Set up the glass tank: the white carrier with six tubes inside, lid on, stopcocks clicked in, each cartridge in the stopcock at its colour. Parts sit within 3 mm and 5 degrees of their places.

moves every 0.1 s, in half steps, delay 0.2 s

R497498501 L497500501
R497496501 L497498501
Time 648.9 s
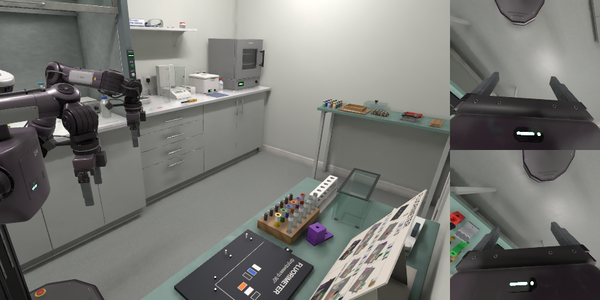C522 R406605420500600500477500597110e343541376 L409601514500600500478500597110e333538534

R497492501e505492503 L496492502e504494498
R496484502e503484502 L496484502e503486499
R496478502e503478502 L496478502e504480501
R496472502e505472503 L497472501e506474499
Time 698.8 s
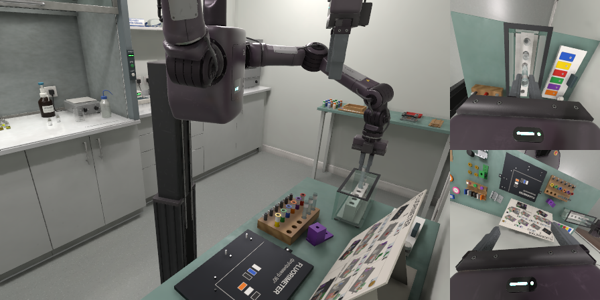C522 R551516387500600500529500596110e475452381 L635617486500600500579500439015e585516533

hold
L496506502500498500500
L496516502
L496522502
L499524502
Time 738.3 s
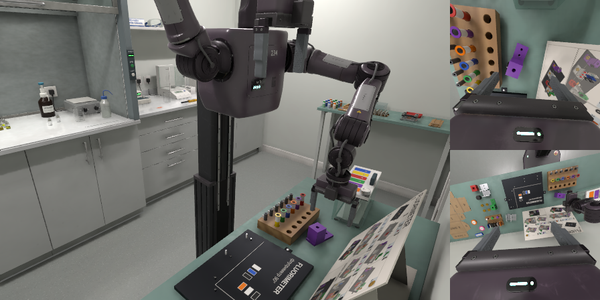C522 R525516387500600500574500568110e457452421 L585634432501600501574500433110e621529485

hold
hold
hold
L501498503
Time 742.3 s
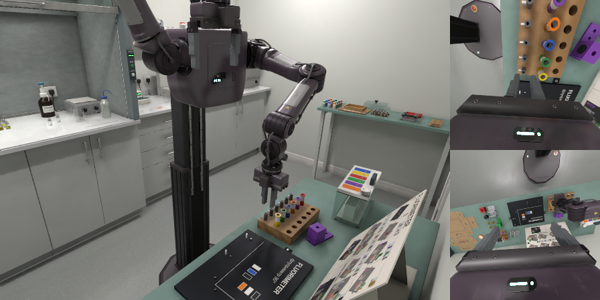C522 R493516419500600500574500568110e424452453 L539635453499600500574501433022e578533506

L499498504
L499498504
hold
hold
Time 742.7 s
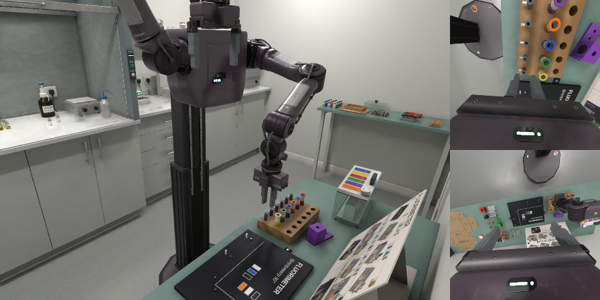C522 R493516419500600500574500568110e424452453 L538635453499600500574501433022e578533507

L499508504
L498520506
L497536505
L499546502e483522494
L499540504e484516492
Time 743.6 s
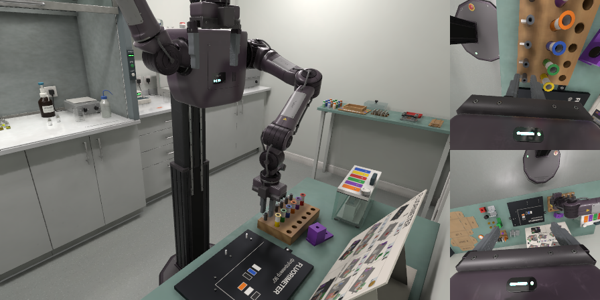C522 R493516419500600500574500568110e424452453 L538646453500600500574500433022e575538506

L501500503
hold
hold
hold
hold
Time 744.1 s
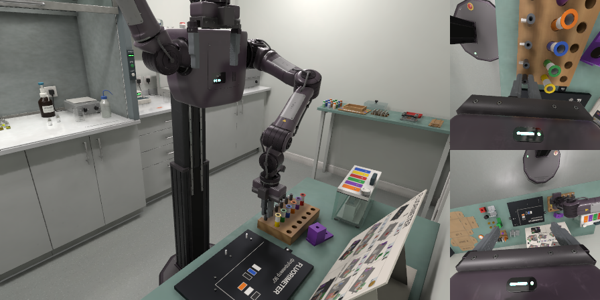C522 R493516419500600500574500568110e424452453 L538647454500600500574500432012e574539506

L501484503
L501466503
L499442502
L501424503
L511430509
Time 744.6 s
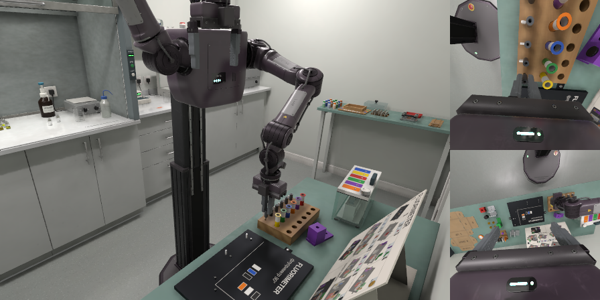C522 R493516419500600500574500568110e424452453 L538640453500600500574500432012e577535506

L525448516
L555460526500498500500
L580466535e550466547
L590472542502498501500
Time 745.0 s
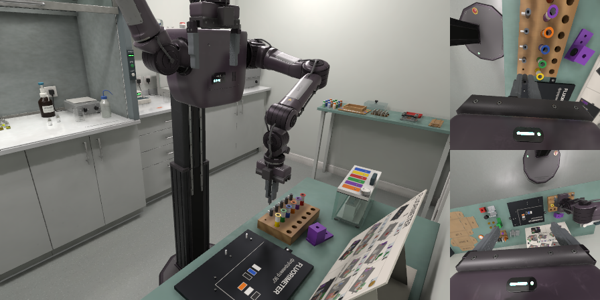C522 R493516419500600500574500568110e424452453 L542628455500600500574500433012e581530509

L593476544
L593480544500498500500
L593480544
L595482545501498498500
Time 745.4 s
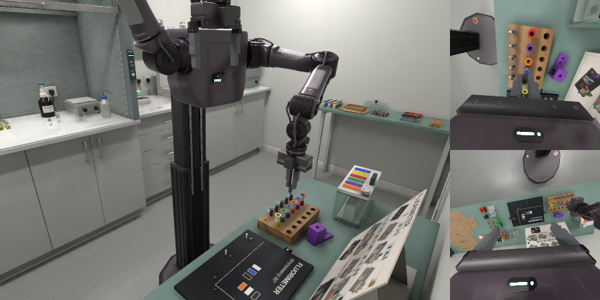C522 R493516419500600500574500568110e424452452 L562622464500600500575500434012e593523521

L593484544501496498500e525478557
L593484544e521476556
L594484542500498500500
L594486542500498500500
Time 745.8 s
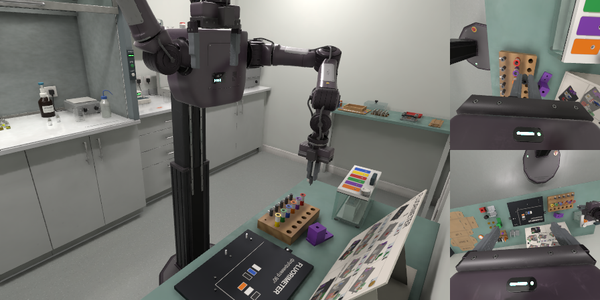C522 R493516419500600500574500568110e424452452 L586618475500600500576500435012e601517539

L594486542
L593484544500498500500
L593484544
L593488544500498500500e504488527
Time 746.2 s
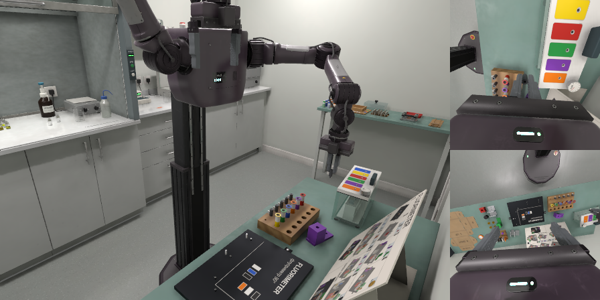C522 R493516419500600500574500568110e424452452 L604616483500600500577500436012e604515548

L594490542499496497500
L594488539
L593492541501498498500
L588500541500498500500
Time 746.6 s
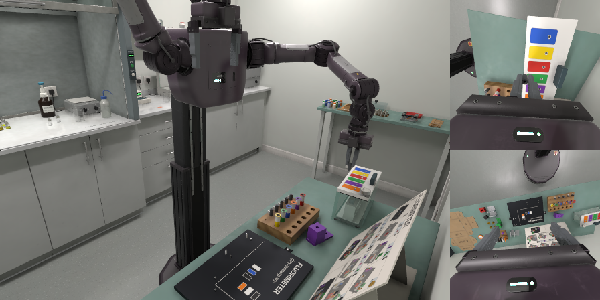C522 R493516420500600500574500568110e424452453 L628613493500600500578500438012e605513557

R497500501 L580506538500498500500
L553514525
L523518512
L506512506
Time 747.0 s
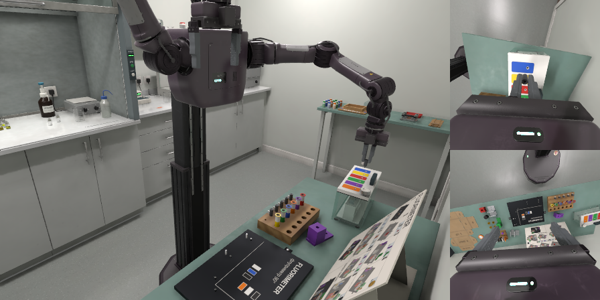C522 R493516420500600500574500568110e424452453 L645614500500600500579500439012e605514556

hold
hold
hold
hold
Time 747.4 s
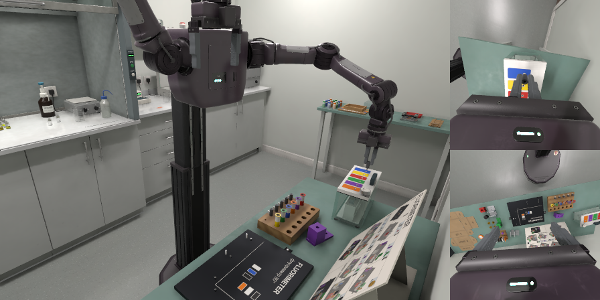C522 R493516419500600500574500568110e424452453 L647616501500600500579500439012e605516555

hold
L496498499
L494498498
hold
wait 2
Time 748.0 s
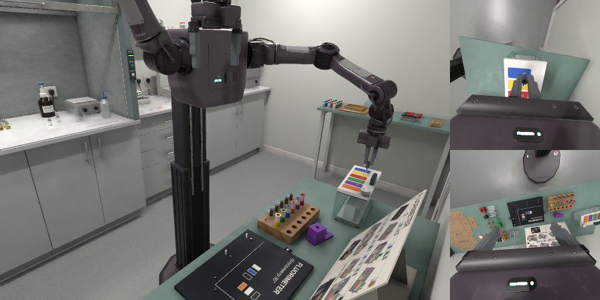C522 R493516419500600500574500568110e424452453 L647616501500600500579500439012e605516555

L497500501
L497504501
L497508501
L496512502
L496516502
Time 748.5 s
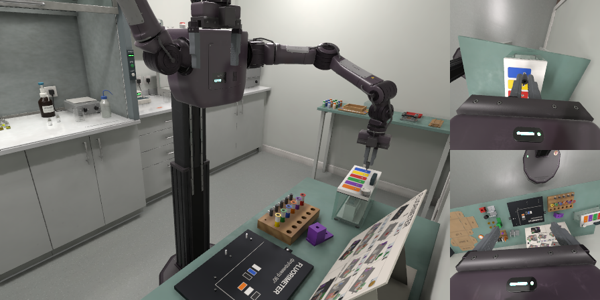C522 R493516419500600500574500568110e424452453 L646617501500600500579500439012e604517554

L497520501
L497524501
L497528501
L497530501
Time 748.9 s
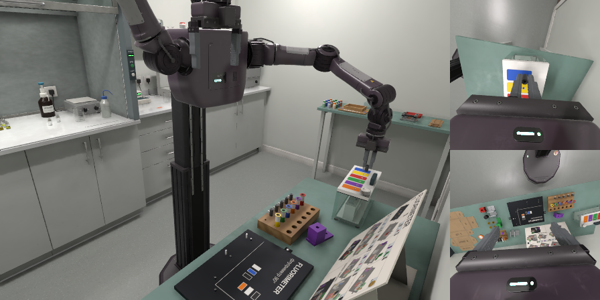C522 R493516420500600500574500568110e424452453 L646620501500600500579500439012e604518554

L499526502e497508486
L499516502e497500493
L498504503502500501510
L499502502
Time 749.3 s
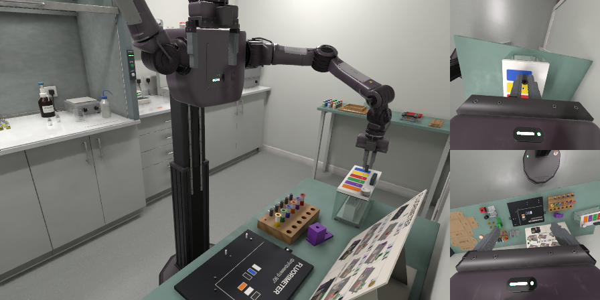C522 R492516420500600500574500568110e425452452 L646621501500600500579500439012e604518552

hold
hold
hold
L496500502
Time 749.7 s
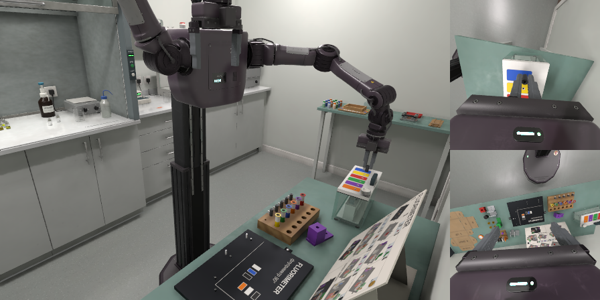C522 R493516419500600500574500568110e424452453 L647621500500600500579500439019e604518553

hold
hold
L496484502
L493468503
L487460498
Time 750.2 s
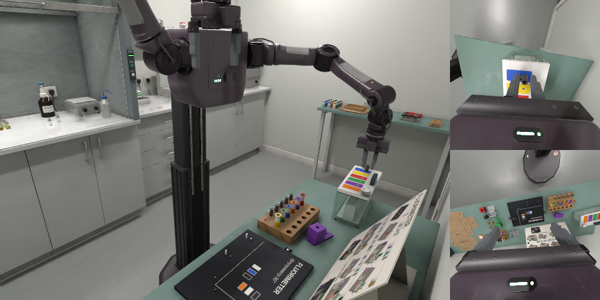C522 R493516419500600500574500568110e424452453 L647621501500600500579500439022e604518553

L470464490
L442478479
L415492469500502500500
L402504463
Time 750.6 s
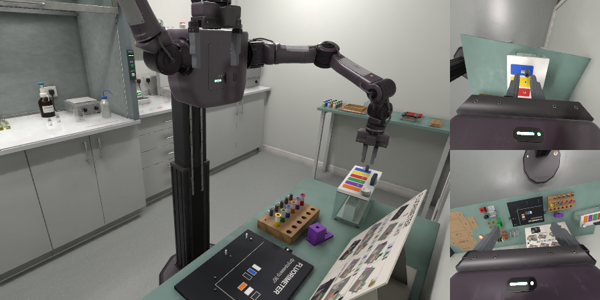C522 R493516420500600500574500568110e424452453 L644614500500600500579500439022e605514556

L398510462500502500500e500502486
L398514462500504500500e499502476
L401516462e497510467
L398518462499502502500e498516463
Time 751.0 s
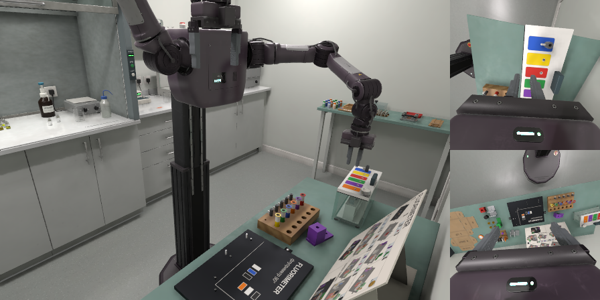C522 R493516419500600500574500568110e424452453 L621615491501600500578500438022e605514555

L400518463499502502500e494514458
L400518463500502500500
L401520462500504500500
L401520462
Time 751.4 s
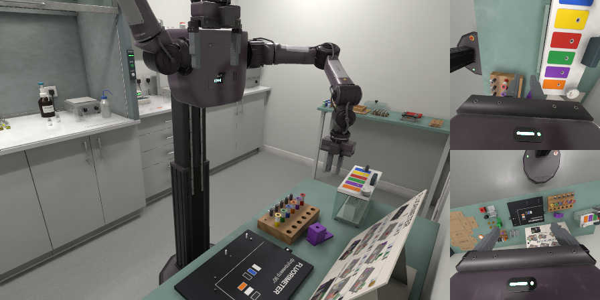C522 R493516419500600500574500568110e424452453 L602619483500600500577500437022e604516550

L402520463
L401520465500502500500e474520433
L401522465500504500500e470520433
L401522465e464522431
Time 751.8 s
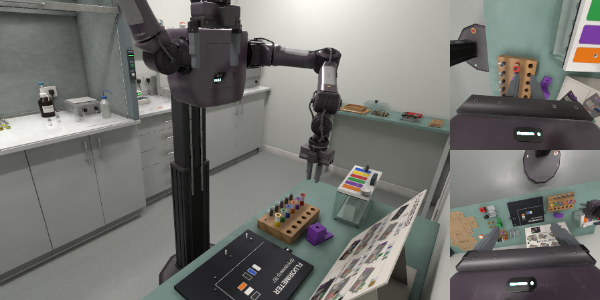C522 R493516419500600500574500568110e424452452 L577624473500600500576500435022e599522533

L403524466
L406526465499502502500
L414526468
L438524479498502499500
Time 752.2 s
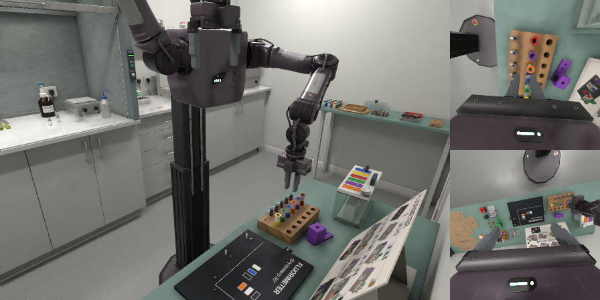C522 R493516419500600500574500568110e424452453 L556629465500600500575500434022e590528518

L464520489
L485512497
hold
hold
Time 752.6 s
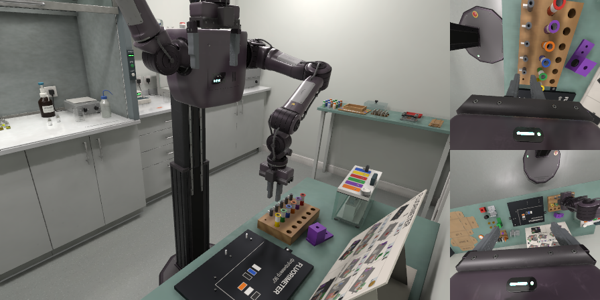C522 R493516419500600500574500568110e424452453 L544634460500600500574500433022e584532512

hold
hold
hold
L501498503
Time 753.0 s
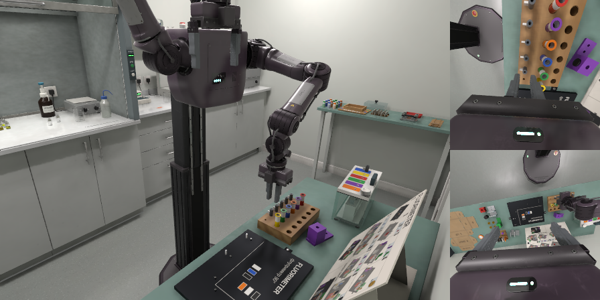C522 R493516419500600500574500568110e424452453 L544635460500600500574500433022e584532512

L502498504
hold
hold
hold
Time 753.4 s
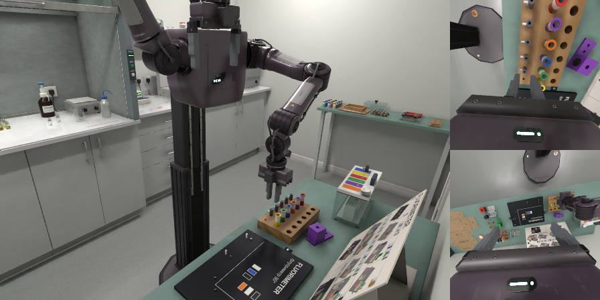C522 R493516419500600500574500568110e424452453 L544635460500600500574500433022e584532512

hold
L499510502
L501522503
L499538504
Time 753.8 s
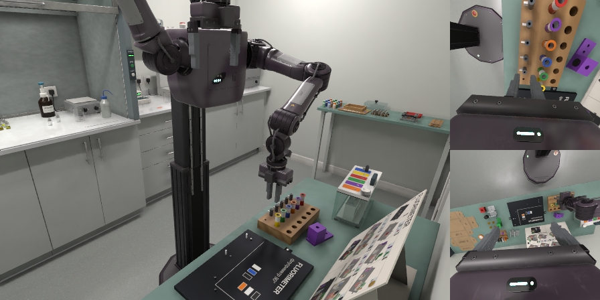C522 R493516419500600500574500568110e424452453 L544636460500600500574500433022e584533512

L499546504
L501540503
L501528503500500500485
L501516503
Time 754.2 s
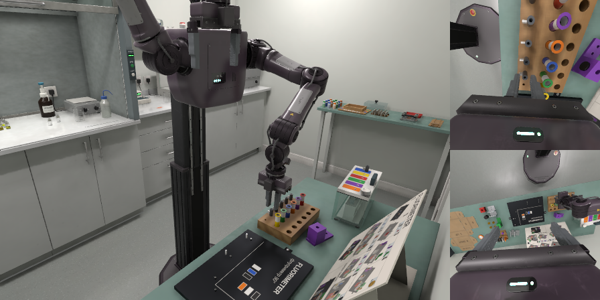C522 R493516419500600500574500568110e424452453 L544644460500600500574500433022e581538512

L501506503
hold
hold
hold
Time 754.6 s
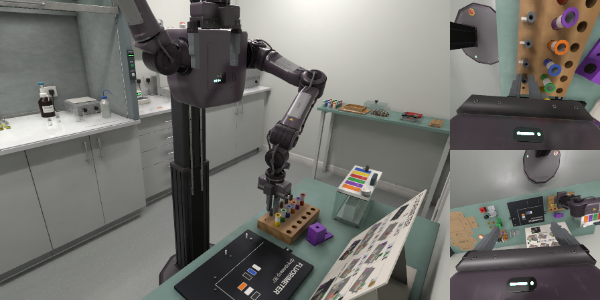C522 R493516419500600500574500568110e424452453 L544647460500600500574500433012e581539512

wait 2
L501482503e504484498
L501460503
L501438503
L501424506
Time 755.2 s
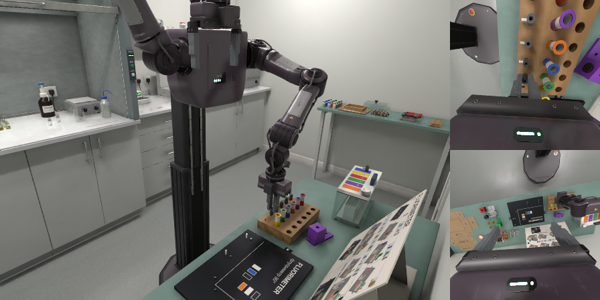C522 R493516419500600500574500568110e424452453 L544644460500600500574500433012e581538511

L517430511
L538448515
L567460525
L591464533500498500500e545466555
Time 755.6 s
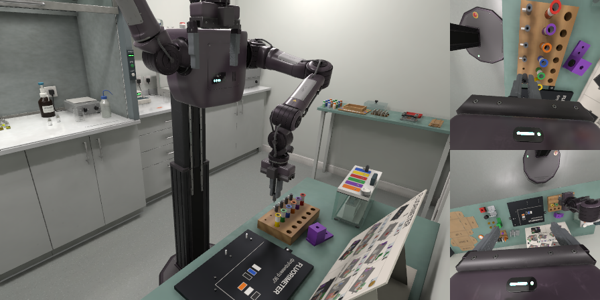C522 R493516419500600500574500568110e424452453 L548629461500600500574500433012e588529516

L600470537e543468562
L601474539500498500500e538470563
L601476539500496500500
L602478538
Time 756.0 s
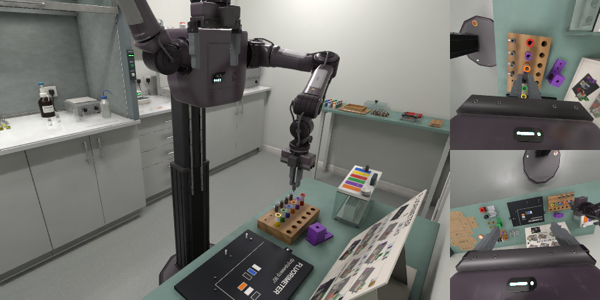C522 R493516419500600500574500568110e424452452 L569622469500600500575500434012e597521530

L603480536500498500500
L603480536500498500500
L602482538500496500500e512482544
L602482538e509482537
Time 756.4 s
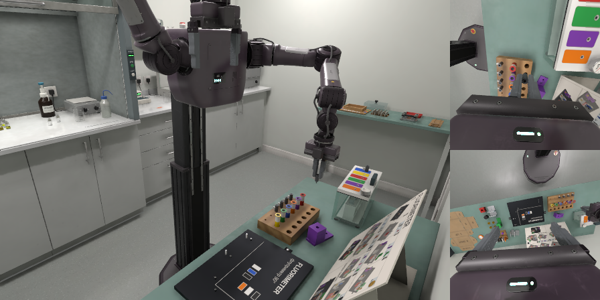C522 R493516419500600500574500568110e424452453 L589618476500600500576500435012e602518540

L603484536501498498500e508486529
L603484536501498498500e504490519
L602486538500496500500e504496517
L603490536e503498507
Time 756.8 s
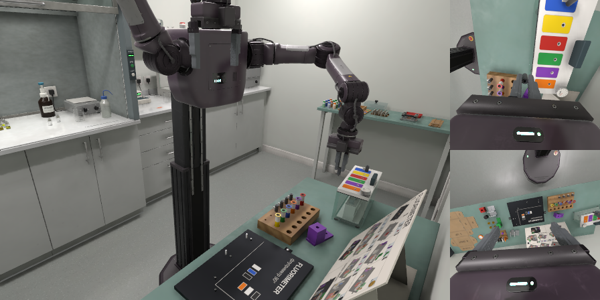C522 R493516419500600500574500568110e424452453 L613615484500600500578500437012e604515550

L599498535501498498500e501500491
L587502531499498497500
L556514520
L524520511
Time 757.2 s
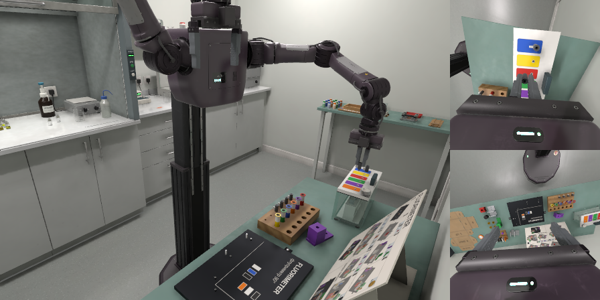C522 R493516419500600500574500568110e424452452 L638613492500600500579500439012e604514552

L505512503
hold
hold
hold
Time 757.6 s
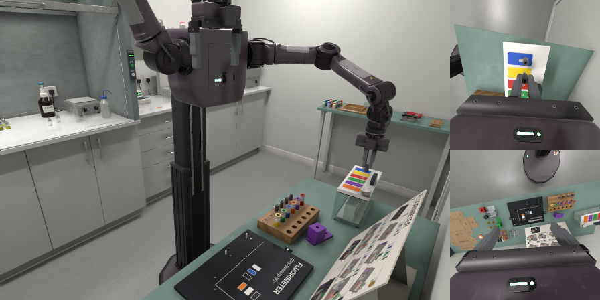C522 R493516419500600500574500568110e424452452 L641616493500600500579500439012e604516551

hold
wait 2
L494498501
hold
hold
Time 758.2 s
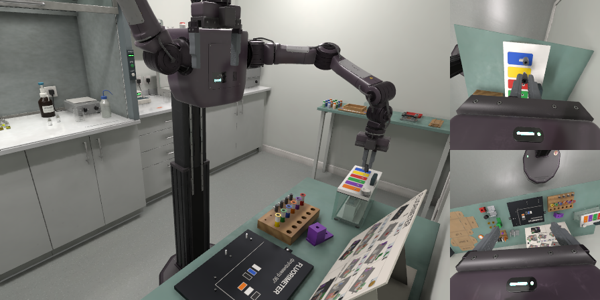C522 R493516419500600500574500568110e424452452 L641616493500600500579500439012e604516551

hold
L497502501
L497506501
L496510502
L496512502
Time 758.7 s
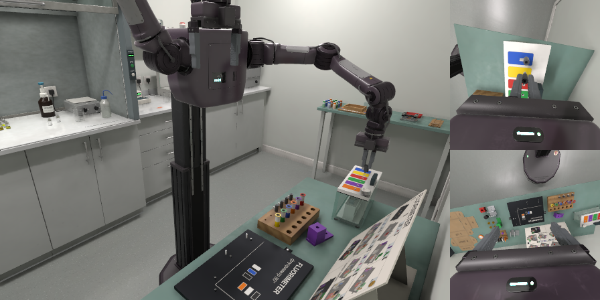C522 R493516419500600500574500568110e424452452 L641617493500600500579500439012e604516551

L497516501
L497520501
L498524503
L496528502
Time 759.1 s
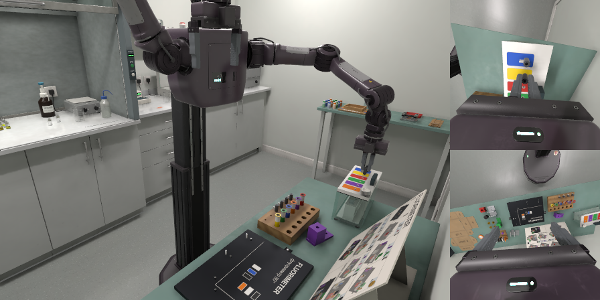C522 R493516419500600500574500568110e424452452 L641620493500600500579500439012e604517550

L498530503502500501500
L498528503
L498516503
L497506505502500501510
